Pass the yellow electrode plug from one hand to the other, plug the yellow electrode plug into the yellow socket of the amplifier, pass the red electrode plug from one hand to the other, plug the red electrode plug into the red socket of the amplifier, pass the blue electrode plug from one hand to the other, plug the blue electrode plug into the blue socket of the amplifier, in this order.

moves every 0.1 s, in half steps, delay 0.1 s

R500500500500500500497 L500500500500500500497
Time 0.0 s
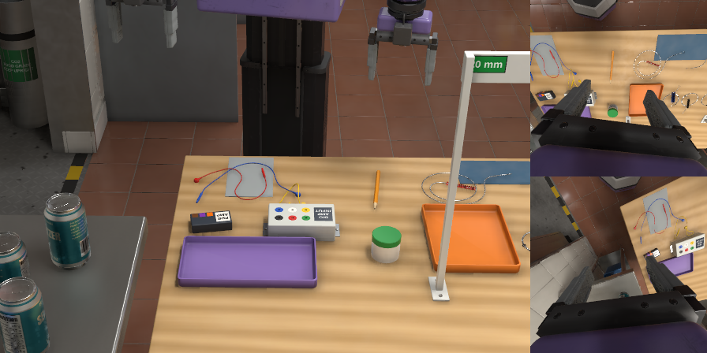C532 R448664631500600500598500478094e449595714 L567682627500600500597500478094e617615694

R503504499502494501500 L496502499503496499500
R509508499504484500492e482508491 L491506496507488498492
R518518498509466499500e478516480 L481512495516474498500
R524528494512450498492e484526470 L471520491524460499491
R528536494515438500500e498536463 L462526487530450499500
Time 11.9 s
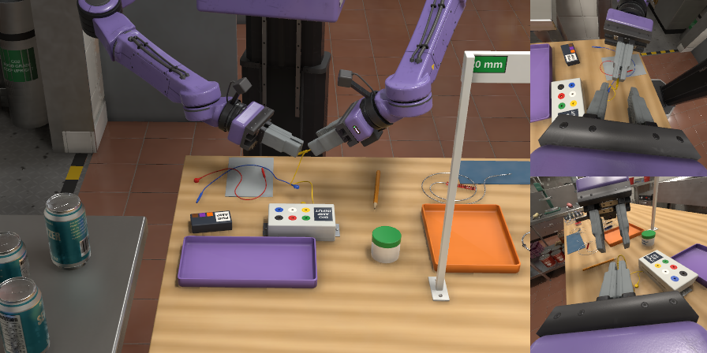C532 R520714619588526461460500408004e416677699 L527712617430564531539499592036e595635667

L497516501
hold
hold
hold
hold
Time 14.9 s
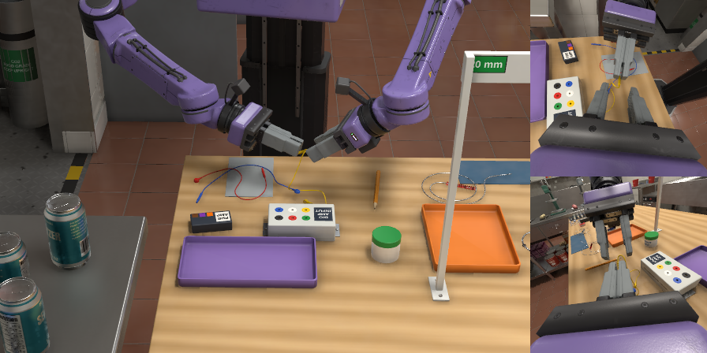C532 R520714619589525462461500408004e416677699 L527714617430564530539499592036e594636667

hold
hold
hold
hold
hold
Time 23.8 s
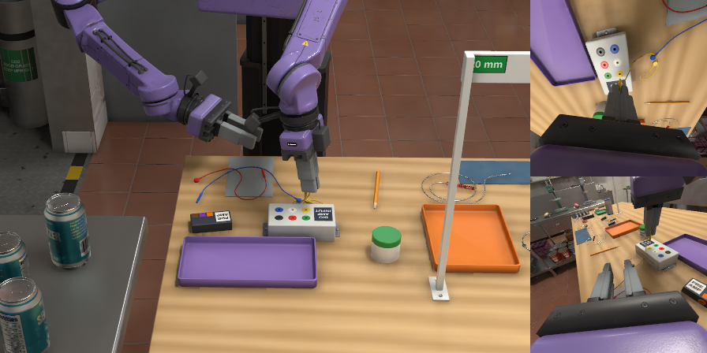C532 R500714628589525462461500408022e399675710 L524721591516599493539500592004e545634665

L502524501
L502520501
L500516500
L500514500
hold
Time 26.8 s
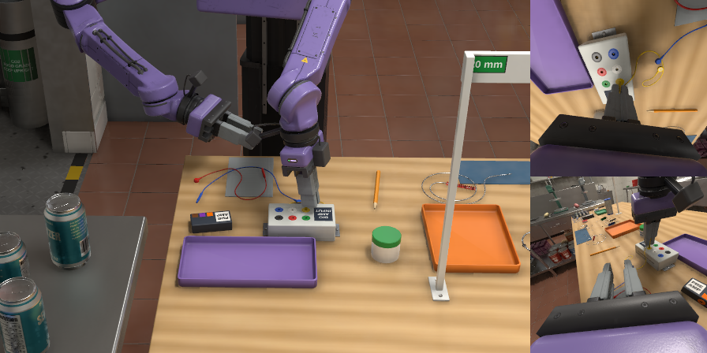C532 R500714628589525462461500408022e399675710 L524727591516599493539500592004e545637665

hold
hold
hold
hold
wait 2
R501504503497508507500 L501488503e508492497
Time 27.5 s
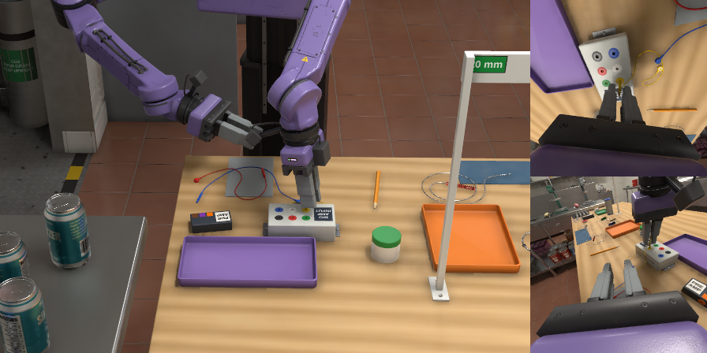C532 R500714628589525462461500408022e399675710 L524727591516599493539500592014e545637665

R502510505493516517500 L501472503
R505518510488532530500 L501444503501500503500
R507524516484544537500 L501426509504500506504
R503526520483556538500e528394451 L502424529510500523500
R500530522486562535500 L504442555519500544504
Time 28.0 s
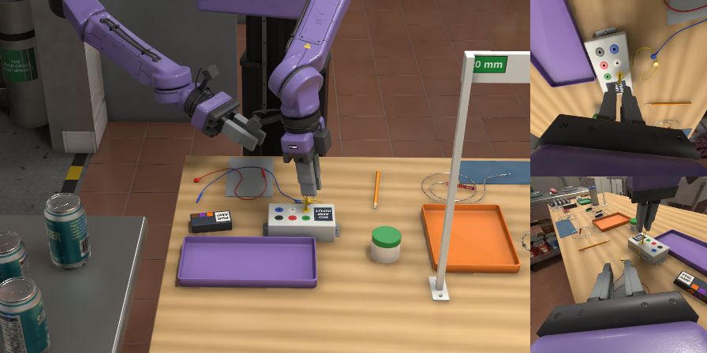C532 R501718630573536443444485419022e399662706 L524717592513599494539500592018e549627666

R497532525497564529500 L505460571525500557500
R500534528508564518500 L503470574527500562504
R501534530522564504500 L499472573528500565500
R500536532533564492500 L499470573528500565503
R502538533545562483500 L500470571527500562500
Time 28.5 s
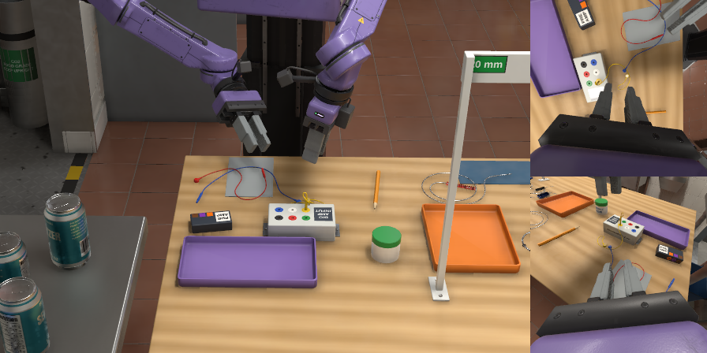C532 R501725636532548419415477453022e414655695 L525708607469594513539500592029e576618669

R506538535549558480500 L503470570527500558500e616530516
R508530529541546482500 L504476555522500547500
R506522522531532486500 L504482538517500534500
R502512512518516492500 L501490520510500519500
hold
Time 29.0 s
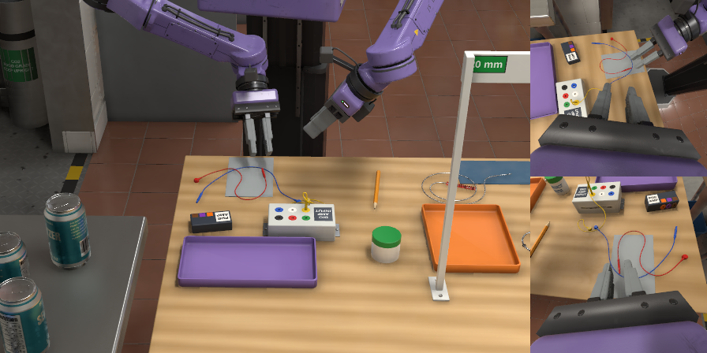C532 R502731642512568428402498482022e420658693 L526702619439575526539500592029e593622671

L499500504501500503500
hold
hold
hold
hold
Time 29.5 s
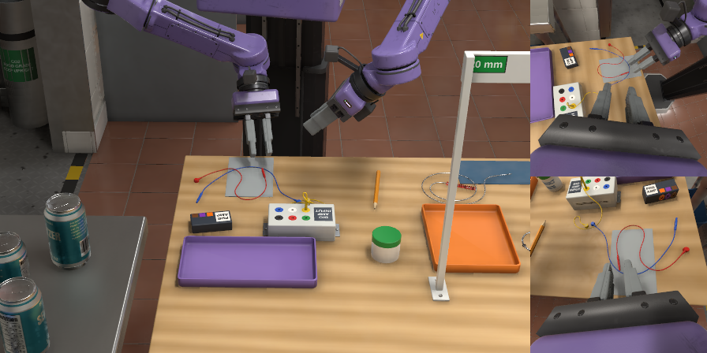C532 R501732643511571430401500485022e420658693 L526702621436572527539500592029e595623672

R498504493500508500491
R499508487500518500500
R501514477500530500500
R500518472500536500500
R501518477499530502500 L500500500
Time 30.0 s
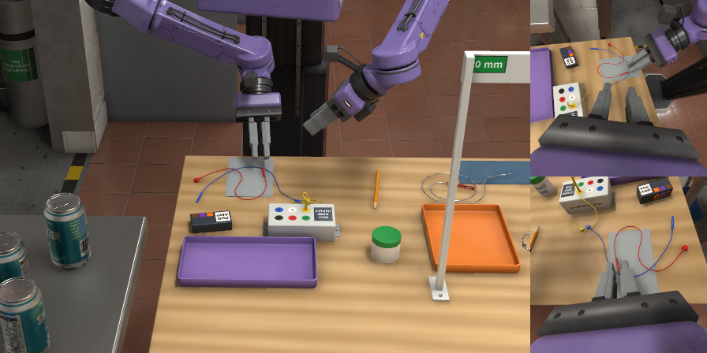C532 R501734640502571429400500497013e426660691 L526702621436572527539500592029e595623672

R500516485499520502500
R498516493
R499516497
R499510497
hold
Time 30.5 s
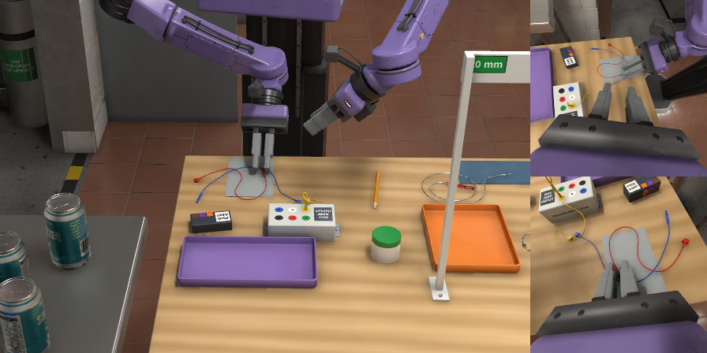C532 R501738637493571430400499509013e431663690 L525702621436572527539500592029e595623672

hold
hold
R501504498500500500487
hold
hold
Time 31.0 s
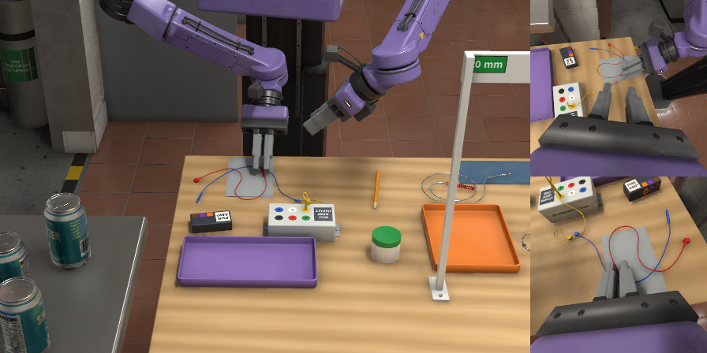C532 R501738637493570429400500509003e431663690 L525702621436572527539500592029e595623672

R500502500
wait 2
R500490500
R501474498500496500500
R508454490494482500500
R515446482486464499500
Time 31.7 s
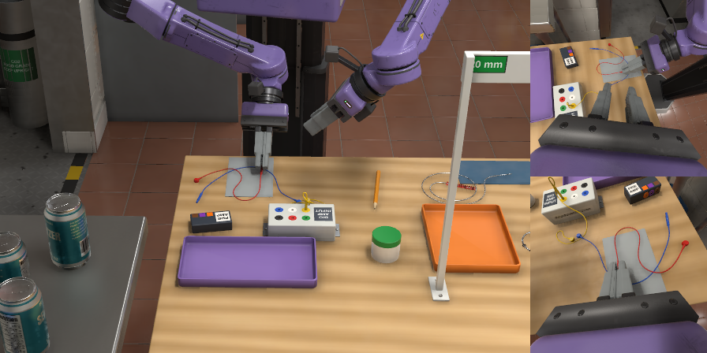C532 R502734636496570429400500506003e429660690 L526702620436572527539500592029e595623672

R520448476477450498500
R525458473474440496500
R528466472474436494500
R530470473474434490500
R531470476475434486500
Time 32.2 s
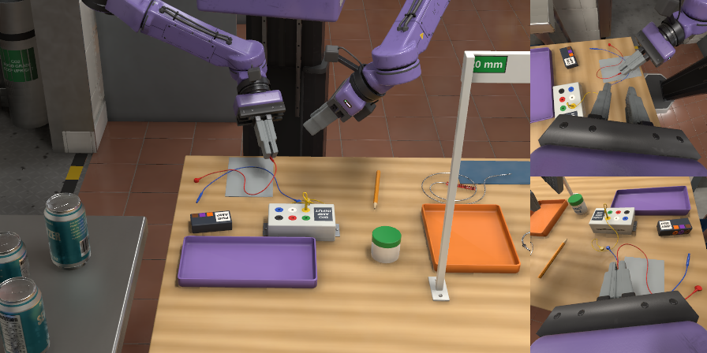C532 R507725631527557422406499467003e420658693 L525702621436572527539500592029e595623672

R530470478476434484500
R530470479477434482500
R528472483479432481500 L500502500
R526472484483434478500 L497512501
R522474487485438479500 L492524503
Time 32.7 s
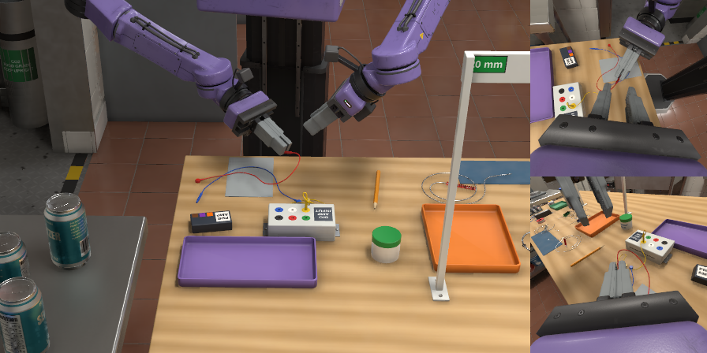C532 R515717625574536443439500421003e409667700 L525702621436572527539500592029e595623671

R514480491490450481500 L487542506
R511486494492464486500 L484552507
R506492496497480492500 L489552506
R503496499 L495540502
L500522500
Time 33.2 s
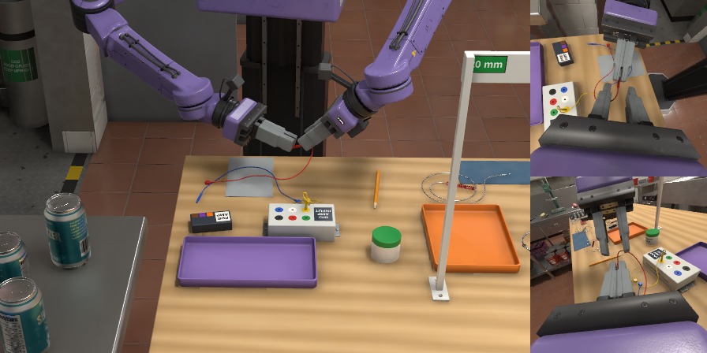C532 R517714624589526463461500408003e411674701 L523713622436572527539500592029e593628669

hold
hold
hold
L495504502500500500494
L491510505502500501488
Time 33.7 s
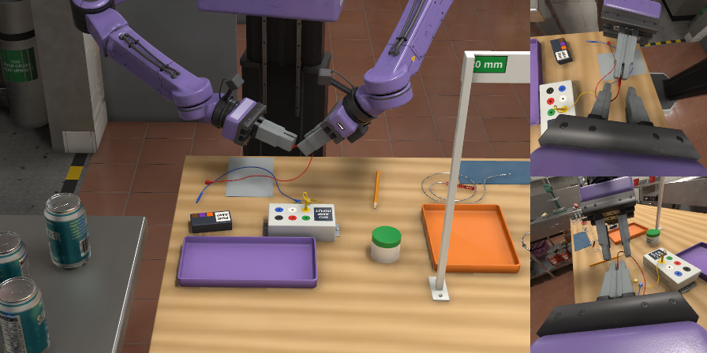C532 R517714624589526463461500408003e411674701 L523714622436572527539500592029e592629668

L489512506
L489512506
L490510505
L491508505
L495504502
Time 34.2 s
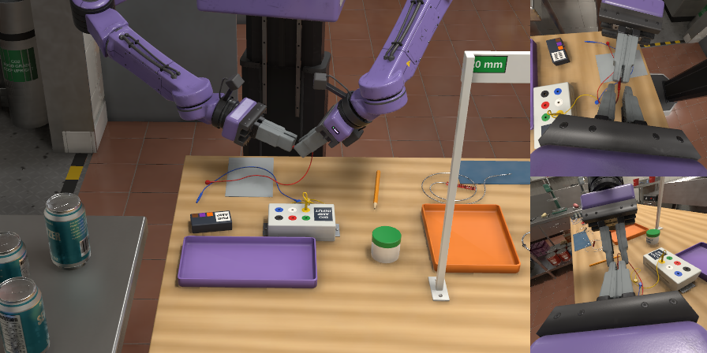C532 R517714624589526463461500408003e411674701 L520717623436571528539499592017e591630667

hold
hold
L500500500500500500484
hold
hold
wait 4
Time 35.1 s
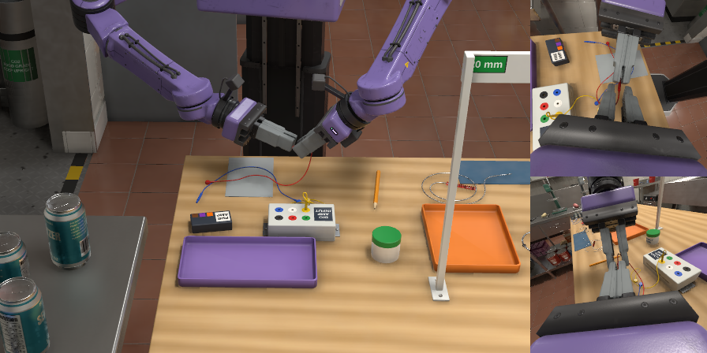C532 R517714624589526463461500408003e411674701 L520717623436571528539499592004e591630667

hold
hold
hold
R500500500500500500518
hold
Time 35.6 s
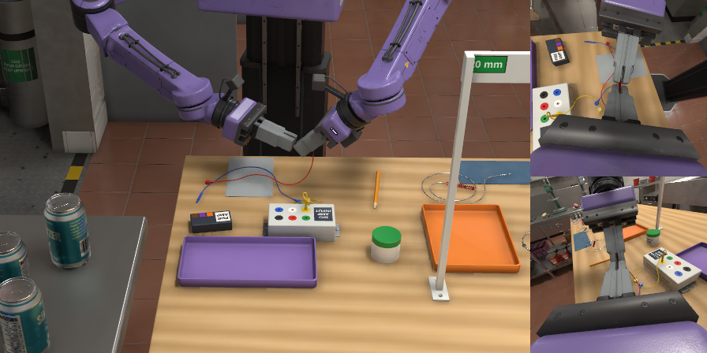C532 R517714624589526463461500408003e411674701 L520717623436571527539500592004e591630667

hold
hold
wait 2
R491500505 L498498488497502492500
R479500511 L498496473490506481500
R453500520 L495494447482510463500
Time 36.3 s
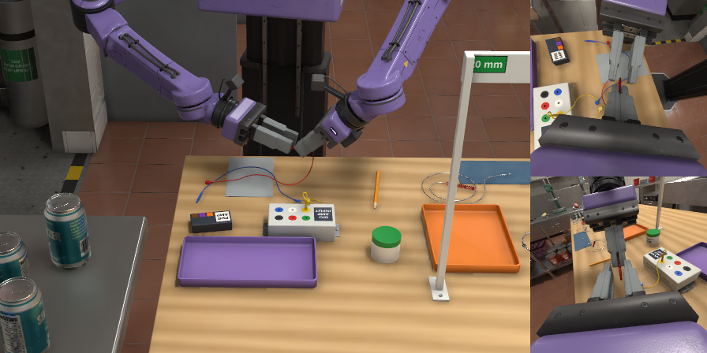C532 R517714624589526463461500408021e411674701 L520717622438573527540499592004e590630667

R429500528 L492494426475514449500
R410498538 L489494412470516439500
R402498541 L489496408467516437500
R404500542 L492496406462516438500
R414500537e444498562 L495496403459518439500
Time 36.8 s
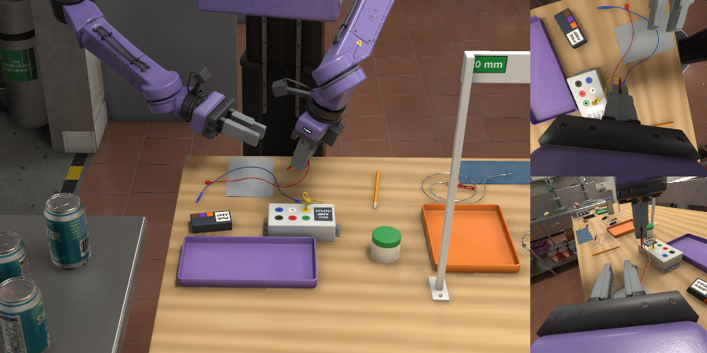C532 R497714633589526462461500408021e395672713 L519716602480597513551499586004e561627664

R437500529 L495496403459518441500
R459500518 L493500409460516443500
R479500509 L493508435466514455500
L496516462476510469500
L502514484485506483500
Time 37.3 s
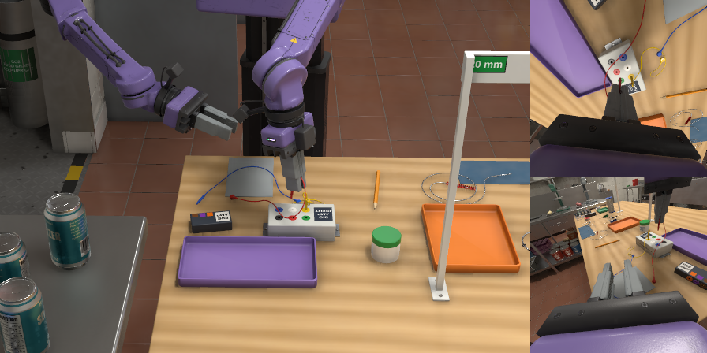C532 R487714637589526463461500408021e390672720 L517716585519597486561499579004e541639666

hold
hold
L500500500
hold
hold
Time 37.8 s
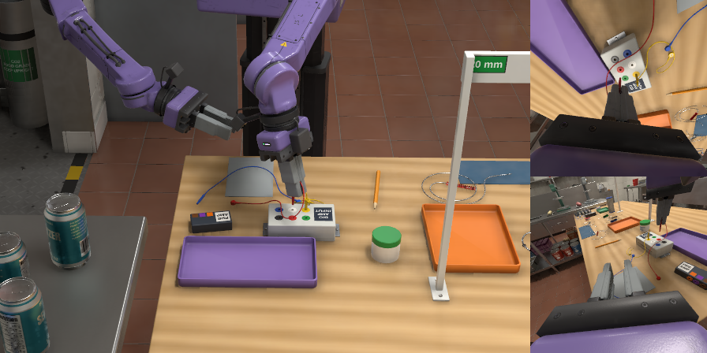C532 R487714637589526463461500408021e390672720 L517717584522596483562500579004e540640666

hold
hold
hold
L500510500
L500518500
L502528501
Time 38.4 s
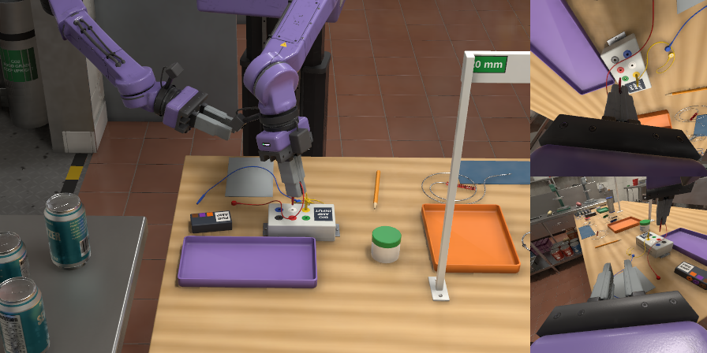C532 R487714637589526463461500408021e390672720 L517718584522596483562500579004e540640666

L502530501
L500526500
L498518499
L499514502
L499512502
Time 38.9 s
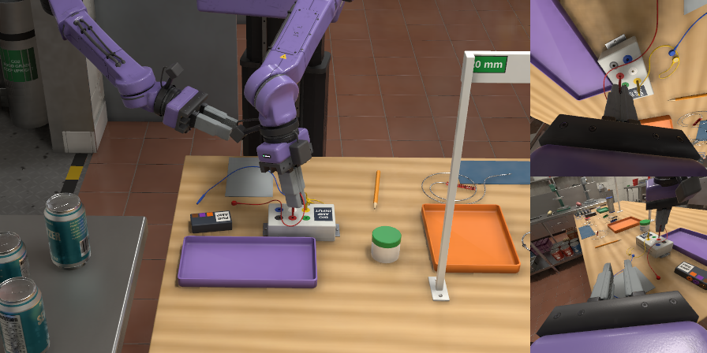C532 R487714637589526463461500408021e390672720 L518724584522596483562500579004e539644666

L500512500
L500512500
hold
hold
hold
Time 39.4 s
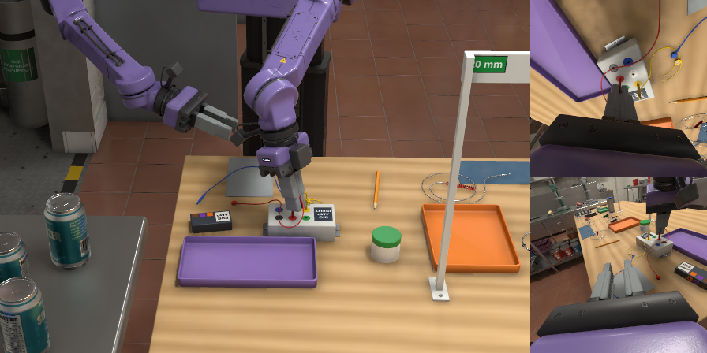C532 R487714637589526463461500408021e390672720 L517725584522596483562500579004e539645665

L501512503
R501500498 L502516501
L502520501
L502522501
L502522501
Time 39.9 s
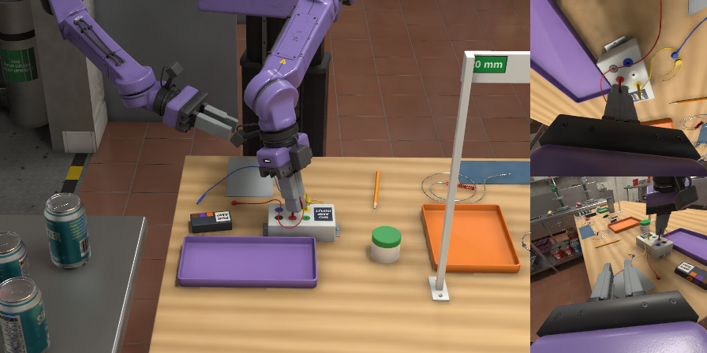C532 R487714637589526463461500408021e390672719 L517726584521596482562501579004e539646665

hold
hold
hold
L502512501
L502506501
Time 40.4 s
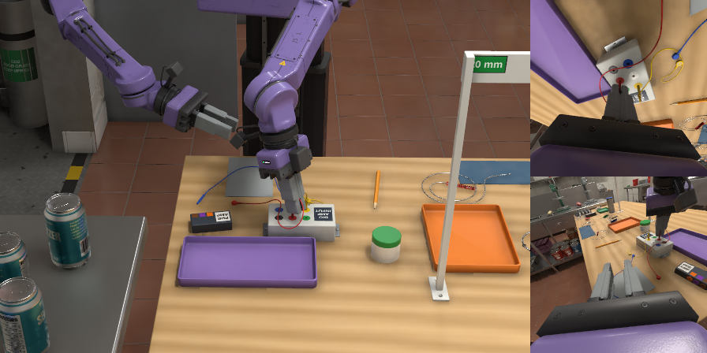C532 R487714637589526463461500408021e390672719 L517726584522596482562501579004e539647665

L502502501
L501498503
L501496503
hold
hold
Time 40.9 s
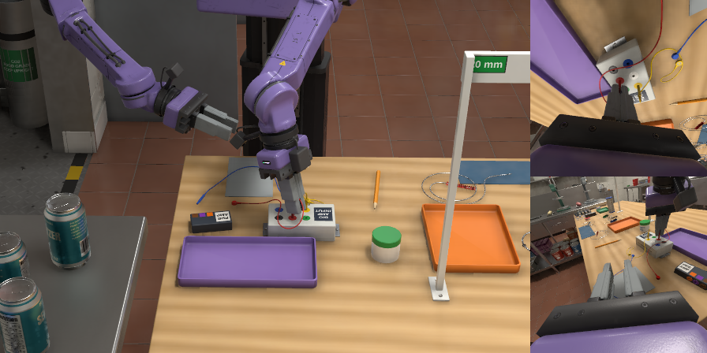C532 R488714636589526463461500408021e390672719 L517726584522596483562500579004e539645666

hold
L501498503
L501498503500500500500
hold
hold
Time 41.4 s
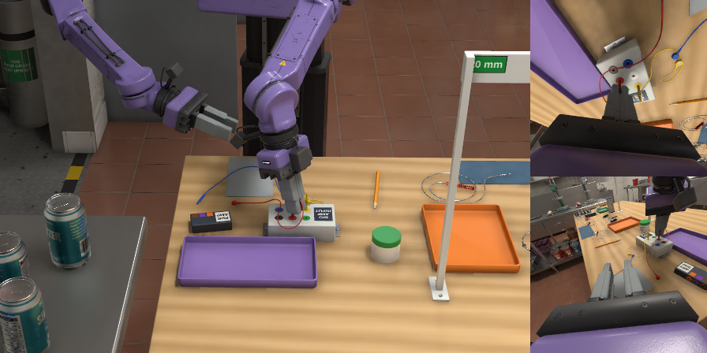C532 R487714636589526463461500408021e390672719 L517726584521596483562500579004e539645665

L501498503500500500510
hold
hold
L500500500
hold
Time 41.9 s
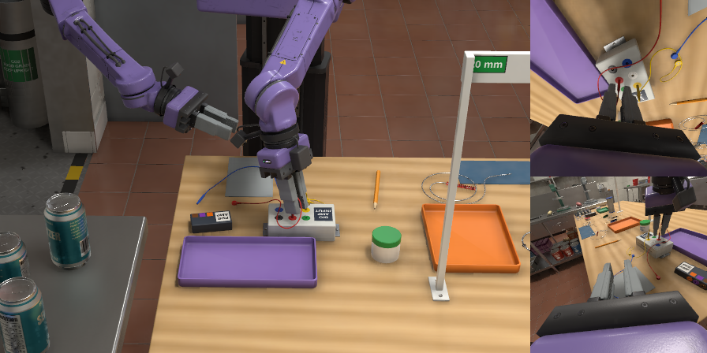C532 R488714637589526463461500408021e390672719 L518726585521596482562501579014e539645666

hold
hold
R496504494500510506500 L500486500
R493510484498520516500 L500468500
R488516471497538529500 L500436500
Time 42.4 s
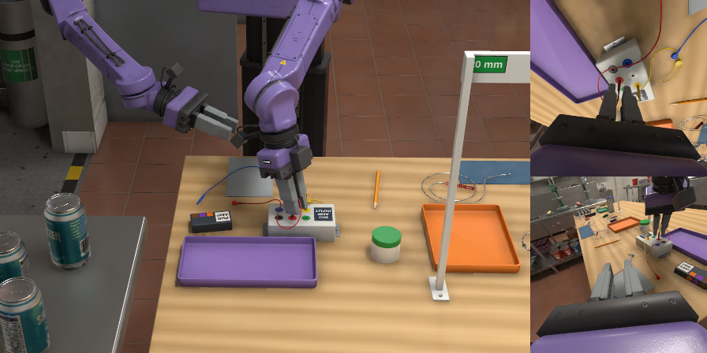C532 R487715636587528460458499409021e389670719 L518725584521596483562501579014e539643666

R482520463496552537500 L498414506502496501503
R476522456495562541500 L490410526510486513500
R470522456497566542500 L480420552518472524506
R468524455501570537500 L472438571522462537500
R465524458505572530500 L466452581524456542509
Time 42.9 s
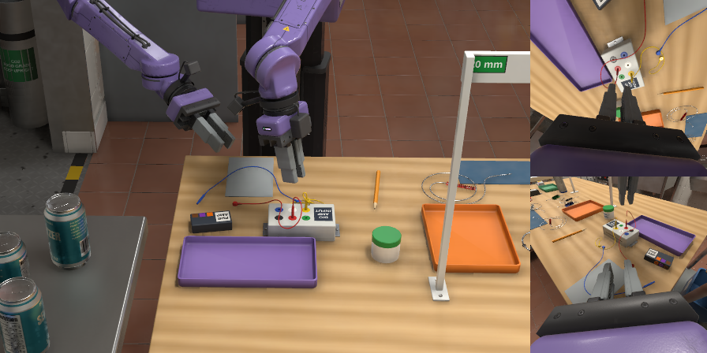C532 R483719628558544432430483430021e393654711 L516709588516598489555501583014e542632667

R468524462512572520500 L463460584522452547500
R468522466519572512500 L461462583520452549503
R472524468528572500500 L459460583516452552500
R474528473539570489500 L458460580512452552503
R480528475547570480500 L459460576507452552500
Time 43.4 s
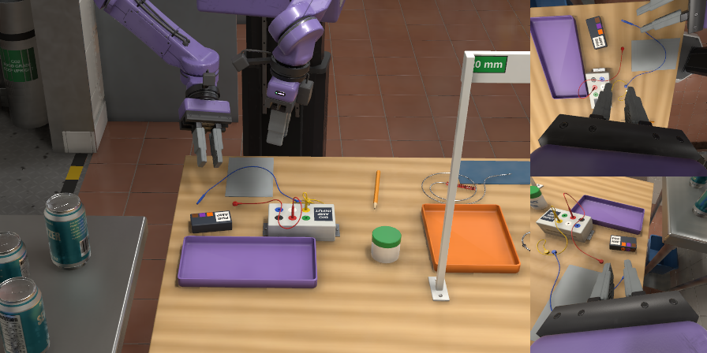C532 R475725618504560420405478479021e414644696 L507698608477597503518501598029e557608675

R482530480551568475500 L461460571504456549500e585446540
R485530483554566472500 L471468557504464540500
R489532485552560471500 L480476539502474529500
R494526489542548476500 L490488520500486515500
R496520494531534482500
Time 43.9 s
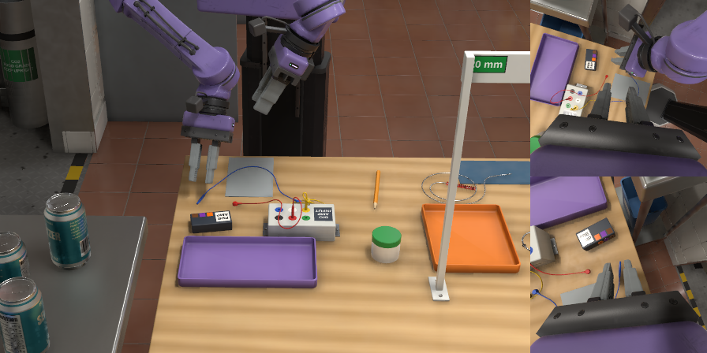C532 R471731614486586450402496521021e422648691 L500691621450586495490500599029e570600682

R496510499517518489500 L497500503
R498504499506508496500
hold
hold
hold
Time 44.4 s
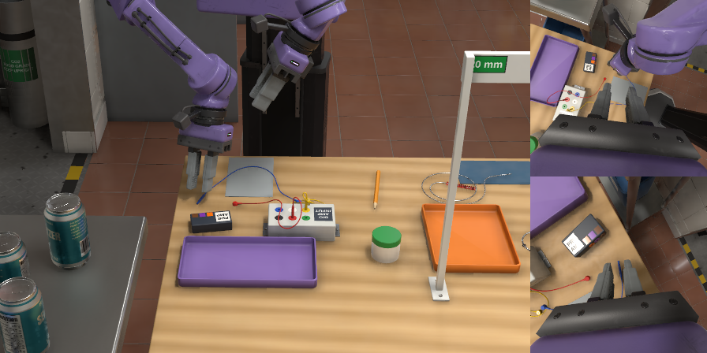C532 R471734613486593465407500536021e426652690 L499691622448585493488500599029e571600682

R498510495500500500496
R495518490500500500494
R495524490
R497524492
R498520495
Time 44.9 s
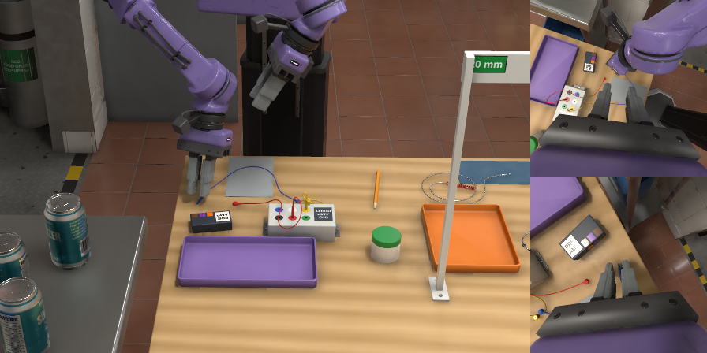C532 R470736612486593465407500536015e427654690 L499691622448585494488500599029e571600682

R499518497
hold
hold
hold
R500502500500500500484
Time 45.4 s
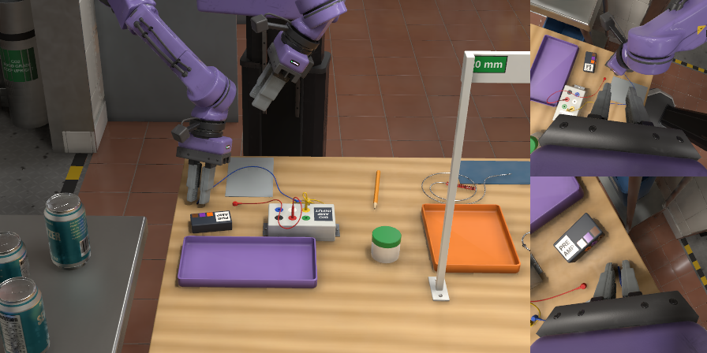C532 R470739611486593465407500536015e428656690 L499691622448585493488500599029e571600682

hold
hold
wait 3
R500490500
R500476500503502499500
R505458504510514495500
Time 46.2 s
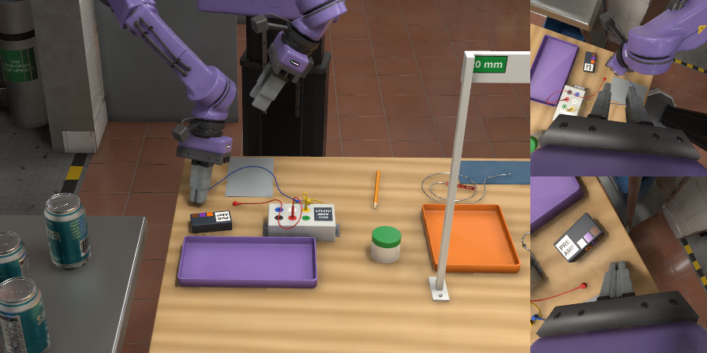C532 R470739611486593465407500536003e428656690 L499691622448585494488500599029e571600682

R510448513521530491500 L500498500
R519452518530544484500
R524462522534552479500
R525472523534554473500
R526474521533554470500
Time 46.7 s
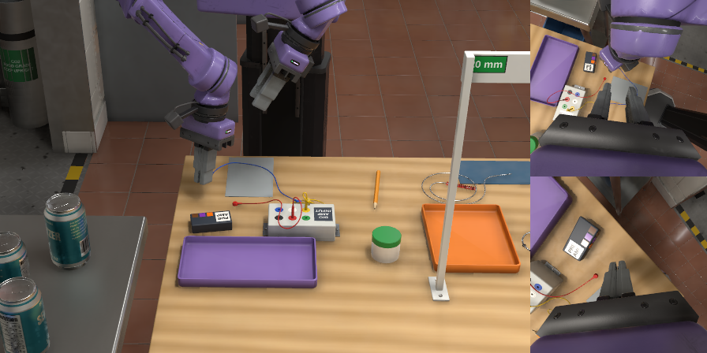C532 R473729614490599487421500561003e432652689 L500691622448585494488500599029e571600682

R529474520530554469500
R529472518527554465500 L497502501
R532472517523554464500 L496512500
R531472514522554461500 L490526498
R530472512517554462500 L479552498
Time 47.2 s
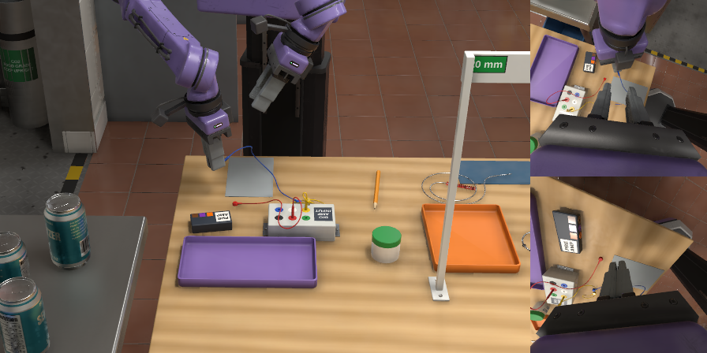C532 R480723618516598507454501589003e435655688 L499692622448585493488500599029e571600682

R526474510513552462500 L471572497
R521478506508542469500 L471580497
R516484504505528476500 L480572496
R509490504503514486500 L492556499
R506496502 L500540500
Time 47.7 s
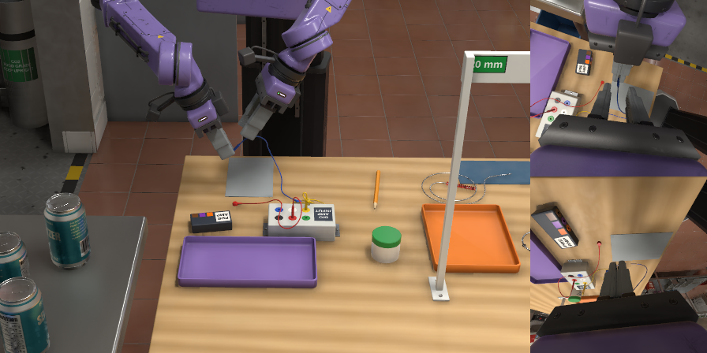C532 R485718620542591506486500599003e425658691 L494707621448585494488500599029e566608675

L504522501
hold
hold
L500500500
hold
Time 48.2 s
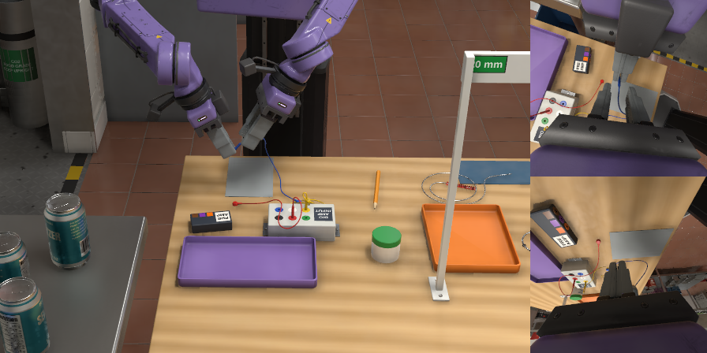C532 R486717620543590506487500599003e424659691 L494711621448585494488500599029e566611673

hold
L496506499500498500494
L492512499500498500487
L489516500
L489516500
L492514499
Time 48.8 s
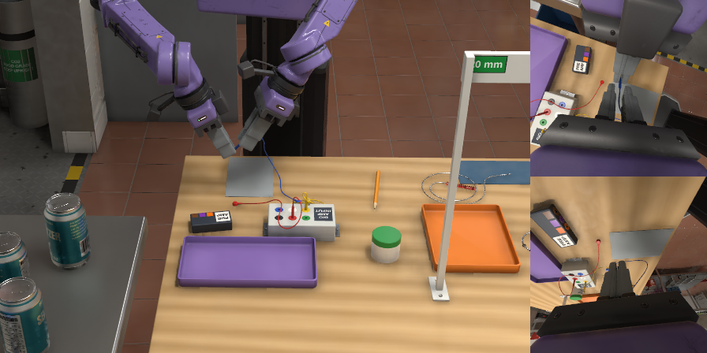C532 R486717620543590506487500599003e424659691 L493714621448585493487500599016e564612672

L494510500
hold
hold
L500500500
L500500500499498502484
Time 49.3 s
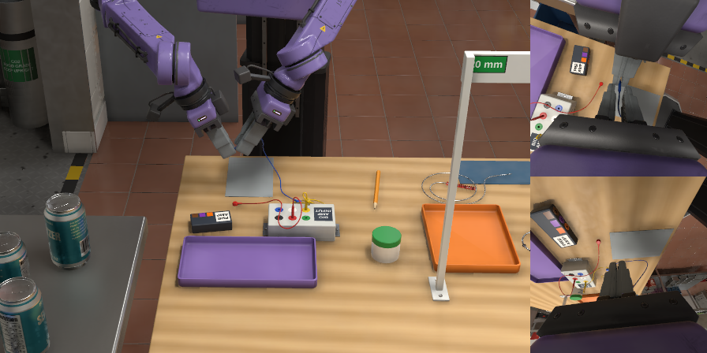C532 R486717620543590506487500599003e424659691 L492715621448585493487500599016e563613671

hold
L500500500500500500500
hold
hold
hold
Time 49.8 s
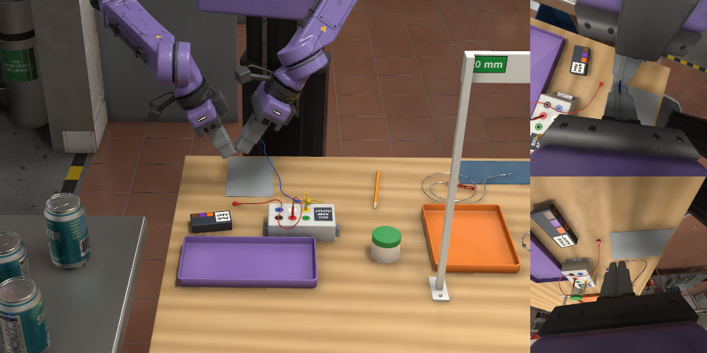C532 R486717620543590506487500599003e424659691 L491715621447585493487500599004e563613671

R500500500500500500518
hold
hold
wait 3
R489500500 L506498491500504494500
R475500497 L514498480501510487500
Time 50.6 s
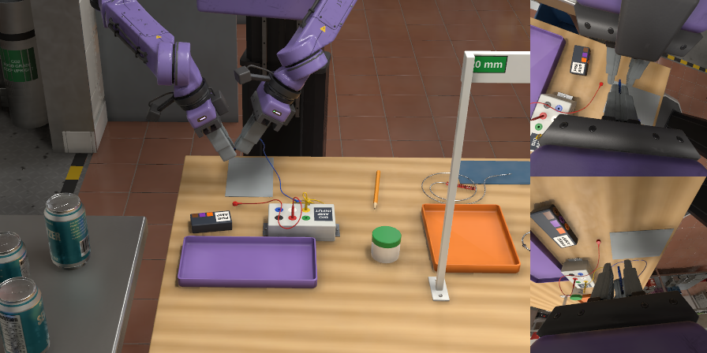C532 R486717620543590506487500599021e423659691 L492715621448585493487500599004e563613671

R449500493 L526496461501520475500
R426500490 L538496446502526462500
R411500486 L546496432499532452500
R410500488 L550500427497534447500
R431500490 L551502424494536448500
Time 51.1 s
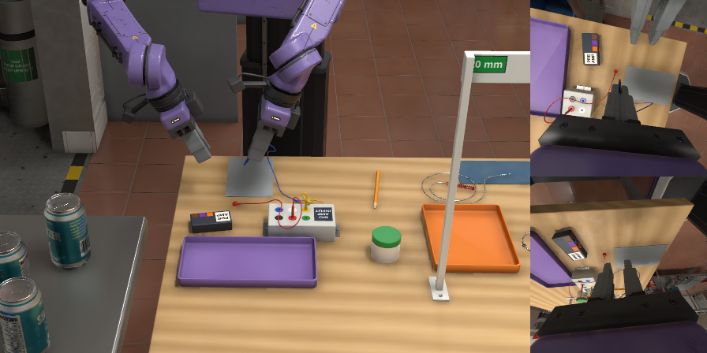C532 R472717618544590506487500599021e419659693 L499715610470595501505500600004e554616671

R455500495 L554504422491536447500
R478500496 L553506424489534451500
R492498499 L546508432486532454500
L531514454488526465500
L516518476491518475500
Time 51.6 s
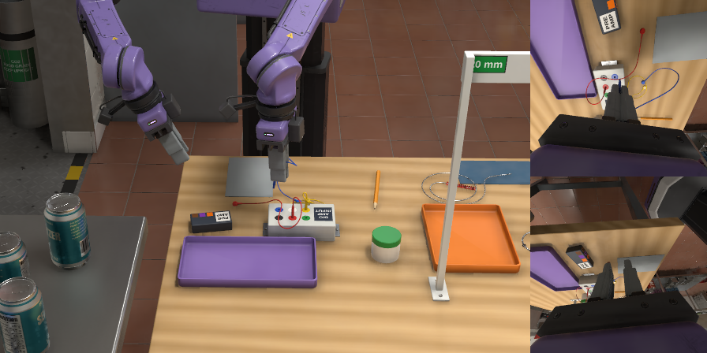C532 R464717617543590506487500599021e416658694 L511716592510599497534500594004e540636667

L506516491494510487500
hold
R502500501
hold
hold
